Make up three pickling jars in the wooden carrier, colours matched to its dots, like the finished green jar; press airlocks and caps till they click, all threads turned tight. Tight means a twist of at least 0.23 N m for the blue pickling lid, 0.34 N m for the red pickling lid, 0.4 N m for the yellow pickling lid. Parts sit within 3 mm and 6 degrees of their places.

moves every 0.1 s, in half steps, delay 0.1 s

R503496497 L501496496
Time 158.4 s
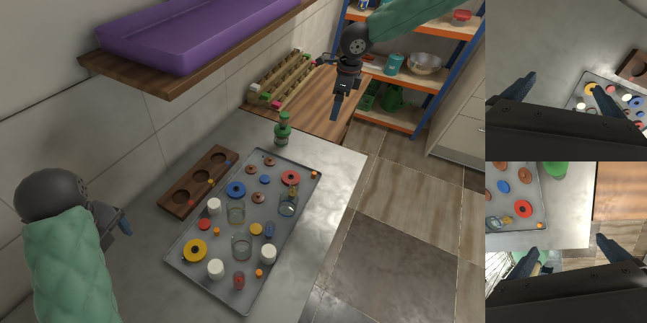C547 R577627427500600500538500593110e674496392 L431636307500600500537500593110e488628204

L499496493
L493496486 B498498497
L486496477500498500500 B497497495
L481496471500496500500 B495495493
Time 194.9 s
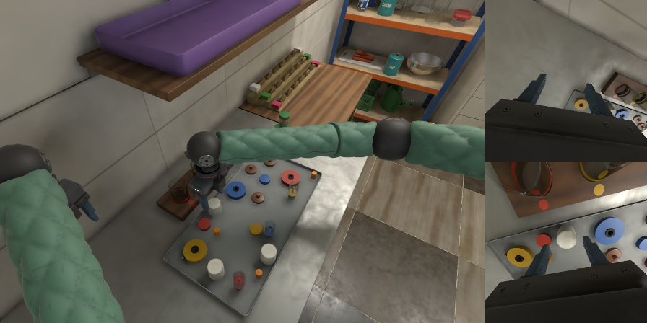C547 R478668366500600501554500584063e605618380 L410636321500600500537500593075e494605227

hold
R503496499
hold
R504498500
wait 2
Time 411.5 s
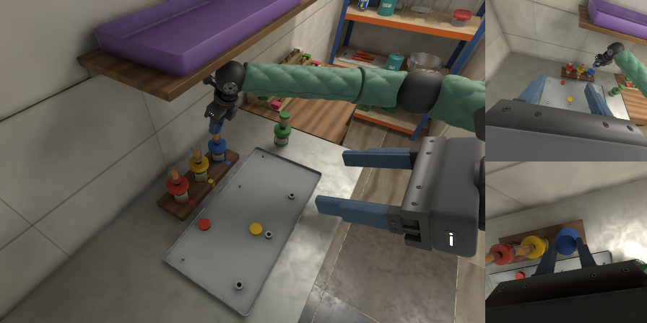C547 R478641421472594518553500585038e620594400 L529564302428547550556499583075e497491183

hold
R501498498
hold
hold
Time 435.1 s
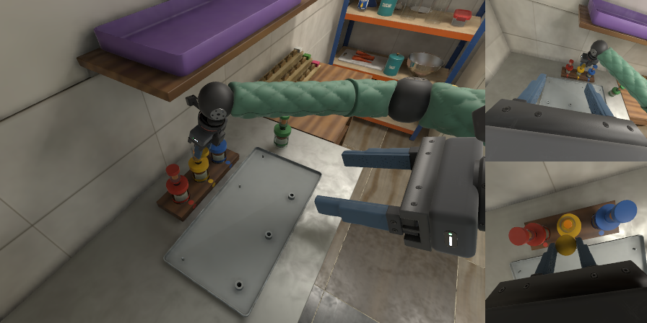C547 R468639393471594518553500585038e611595394 L529564302428547550556499583075e497491183

R485508516
R497508503
hold
R503498499
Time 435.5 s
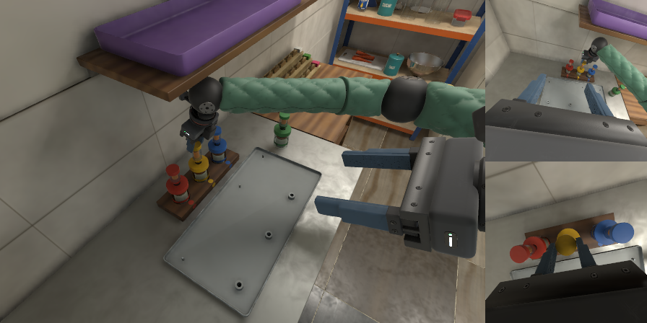C547 R463640398471594518553500585038e607594392 L529564302428547550556499583075e497491183

hold
hold
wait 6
R503498497
R503502497
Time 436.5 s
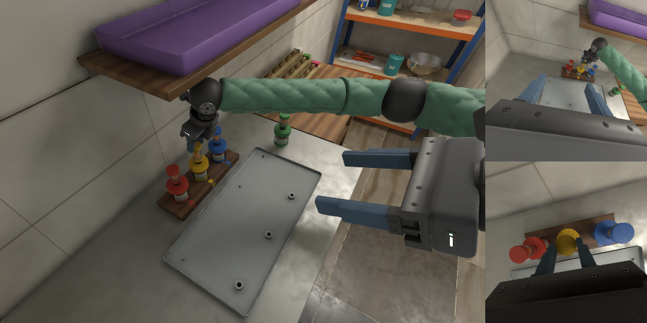C547 R463641398471594519553500585038e607594392 L529564302428547550556499583075e497491183

R501504498
R501504498
R501502498
R503502499
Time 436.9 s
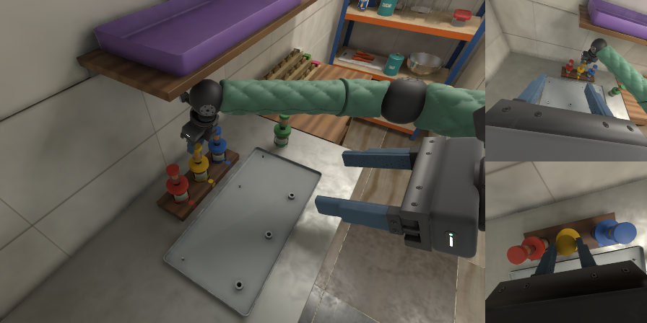C547 R463642398471594518553500585038e607595392 L529564302428547550556499583075e497491183

hold
hold
R501496496
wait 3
R501502498
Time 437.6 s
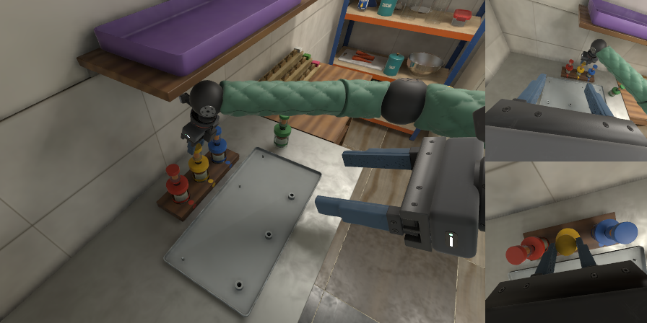C547 R463643398471594519553500585038e607596392 L529564302428547550556499583075e497491183

R500510500
R500514500
R500520500
R500526500
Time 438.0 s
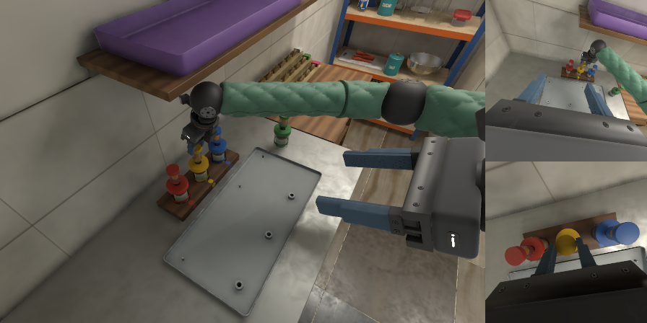C547 R463643398470594519553500585038e607596391 L529564301427547550556499583075e497491183

R497532501
hold
R500530500
hold
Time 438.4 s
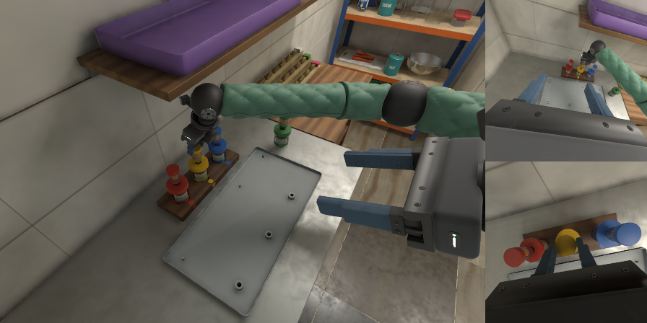C547 R463644399469593519553500584038e606597391 L529564302427547550557499582075e497491183

hold
R503514499
R503504497
R503494497
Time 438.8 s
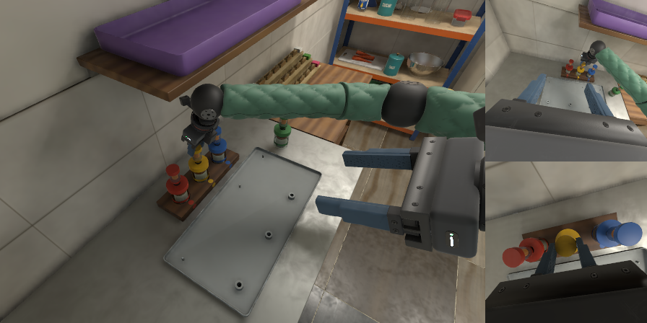C547 R463645399470593519553500585038e606597391 L529564302428547550556499583075e496492183

R504488495
R504486495
hold
R506488496500500500500
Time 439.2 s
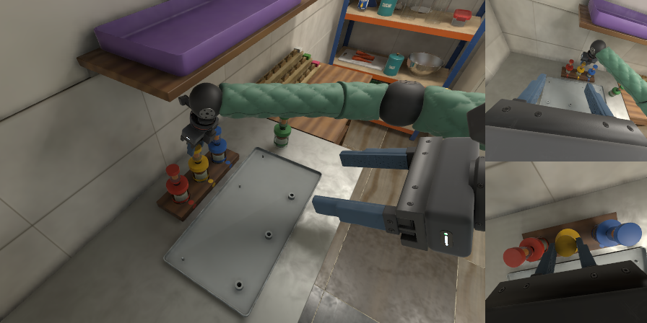C547 R463644398471594518553500585038e607597391 L528564302428547550556499583075e497491183

hold
hold
hold
hold
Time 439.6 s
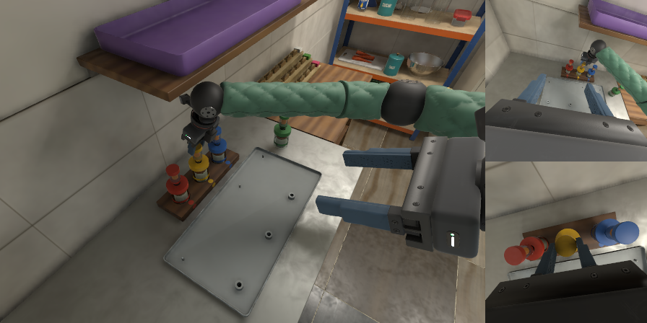C547 R464643398471594518553500585038e607596391 L529564302428547550556499583075e497491183

hold
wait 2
R501494498
hold
R499496497
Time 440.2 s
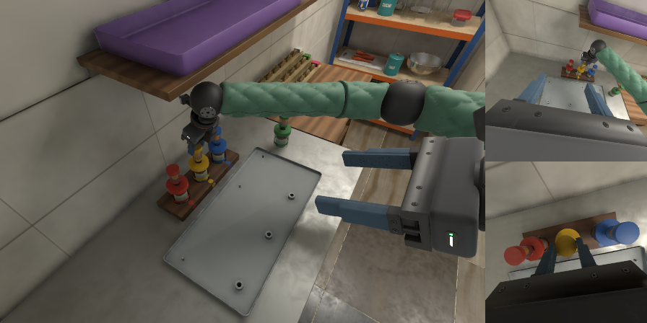C547 R463644398471594518553500585038e607596391 L529564302428547550556499583075e497491183

R501500498
R501500498
R501500498500500500512
hold
